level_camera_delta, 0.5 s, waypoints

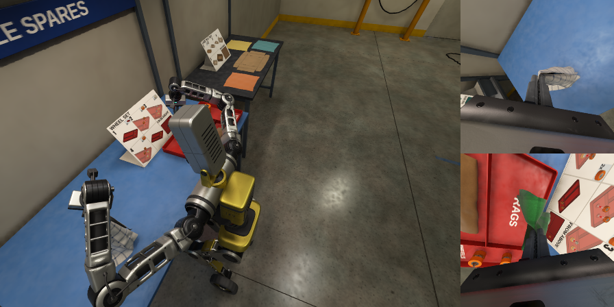R -324 772 1036, -18 97 13, -96 -15 -21, 3. L -490 671 353, -57 80 16, 82 55 18, 2. Base. Camera 1005, 0 74 68, 100 0 0

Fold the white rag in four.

R518509577493531509502 L487453575489522513502 B500500500
